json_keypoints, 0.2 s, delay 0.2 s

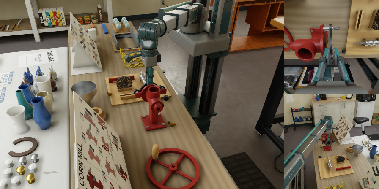R 613 574 177, 0 2 -100, -14 -99 -2, 13. Base. Camera 999 1444 771, -30 -76 -58, -93 38 -1
{"arm": {"points": [613.1, 571.6, 297.4, 615.2, 590.1, 177.7, 610.6, 557.5, 177.1]}, "base": [0.0, 0.0, 0.000]}

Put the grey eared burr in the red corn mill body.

{"arm": {"points": [610.2, 550.4, 319.1, 605.9, 567.5, 199.3, 613.9, 535.6, 199.0]}}
